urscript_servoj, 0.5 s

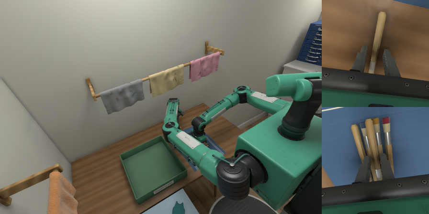R joints 81 9 -100 99 79 -80 4, 473 76 812, 0 1 -100, 100 -2 0, 21. L joints 79 6 -89 42 82 -81 38, 774 69 803, 0 -1 -100, -3 100 -1, 32. Torso joints 591. Base. Camera -103 559 1730, 74 -32 -60, -48 -87 -13
servoj([1.4175, 0.1503, -1.7404, 1.7343, 1.3816, -1.4021, 0.0666]) # right
rq_move(207) # right
servoj([1.3709, 0.1027, -1.5466, 0.7300, 1.4360, -1.4153, 0.6607]) # left
rq_move(180) # left
set_torso([0.591])
set_base([0.000, 0.000, 0.0000])

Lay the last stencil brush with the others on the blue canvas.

rq_move(208) # right
servoj([1.3587, 0.0898, -1.5479, 0.6970, 1.4264, -1.4012, 0.6485]) # left
set_base([0.000, 0.000, -0.0001])
